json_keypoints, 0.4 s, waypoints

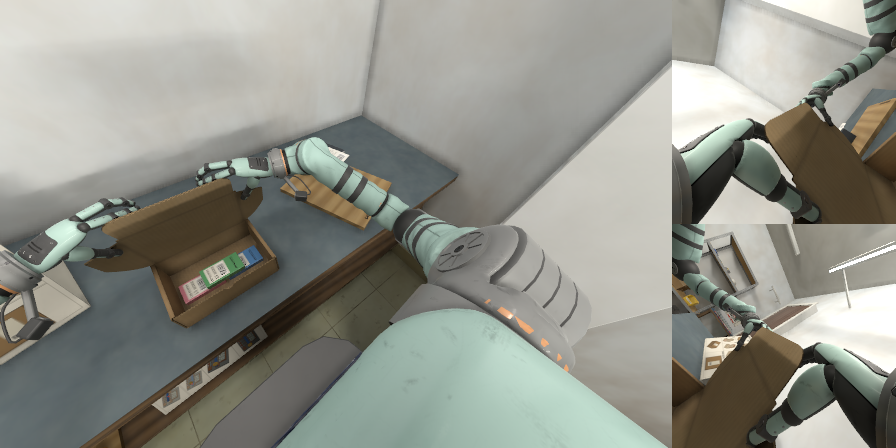R 518 -125 237, 39 65 -65, 13 66 74, 81, tips 13 -11 103, 18 89 104, 3 89 106. L 525 60 237, 36 -66 -66, -9 67 -73, 81, tips 13 11 103, 18 -88 105, 4 -90 105. Base. Camera 101 -53 591, 43 -45 -79, -66 -75 7
{"right": {"points": [470.9, -202.4, 315.9, 511.5, -158.4, 200.4, 524.8, -91.5, 274.3], "thumb": [13.2, -10.9, 103.1], "index": [17.7, 89.0, 104.3], "middle": [3.5, 89.3, 105.6]}, "left": {"points": [482.1, 140.2, 316.3, 520.1, 94.4, 200.6, 529.3, 26.5, 274.3], "thumb": [13.0, 11.2, 103.0], "index": [18.4, -87.8, 104.7], "middle": [3.7, -89.9, 105.2]}, "base": [0.0, 0.0, 0.000]}

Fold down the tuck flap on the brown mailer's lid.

{"right": {"points": [469.1, -204.2, 314.0, 506.5, -157.8, 198.4, 494.2, -85.5, 267.0], "thumb": [12.6, -10.0, 103.0], "index": [17.9, 89.0, 104.6], "middle": [3.5, 89.4, 105.5]}, "left": {"points": [480.2, 142.2, 314.7, 514.6, 94.3, 198.7, 497.6, 22.4, 267.0], "thumb": [12.5, 11.1, 103.6], "index": [18.5, -91.3, 103.3], "middle": [3.7, -90.1, 105.2]}, "base": [0.0, 0.1, 0.000]}
